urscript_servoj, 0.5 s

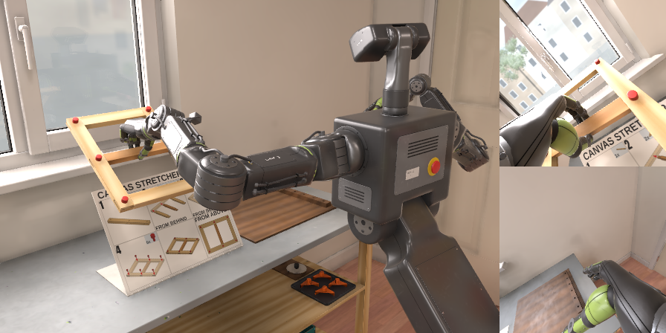R joints 10 61 32 124 78 -89 81, 419 -352 354, 35 71 -61, 80 -57 -21, 96, tips 15 -12 123, 21 106 124, 4 106 125, -13 107 122, -28 104 102. L joints 76 101 -62 111 70 -38 30, 476 503 374, 52 6 -85, -84 -10 -53, 22, tips 15 -27 124, 25 -64 125, 7 -65 125, -10 -43 56, -22 -42 51. Torso joints 360. Base. Camera -725 980 712, 78 -55 -30, -58 -81 -2
servoj([0.1792, 1.0610, 0.5623, 2.1669, 1.3572, -1.5484, 1.4115]) # right
rq_move(0) # right
set_thumb([0.015, -0.012, 0.123]) # right
set_index([0.021, 0.106, 0.124]) # right
set_middle([0.004, 0.106, 0.125]) # right
set_ring([-0.013, 0.107, 0.122]) # right
set_little([-0.028, 0.104, 0.102]) # right
servoj([1.3278, 1.7602, -1.0754, 1.9377, 1.2157, -0.6692, 0.5159]) # left
rq_move(197) # left
set_thumb([0.015, -0.027, 0.124]) # left
set_index([0.025, -0.064, 0.125]) # left
set_middle([0.007, -0.065, 0.125]) # left
set_ring([-0.010, -0.043, 0.056]) # left
set_little([-0.022, -0.042, 0.051]) # left
set_torso([0.360])
set_base([0.000, 0.000, 0.0000])

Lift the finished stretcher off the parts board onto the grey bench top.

servoj([0.1786, 1.0604, 0.5633, 2.1670, 1.3571, -1.5488, 1.4110]) # right
servoj([1.3284, 1.7621, -1.0727, 1.9376, 1.2205, -0.6706, 0.5117]) # left
rq_move(236) # left
set_thumb([0.020, -0.060, 0.111]) # left
set_index([0.021, -0.047, 0.119]) # left
set_middle([0.006, -0.049, 0.118]) # left
set_ring([-0.011, -0.043, 0.056]) # left
set_base([-0.002, 0.022, -0.0001])
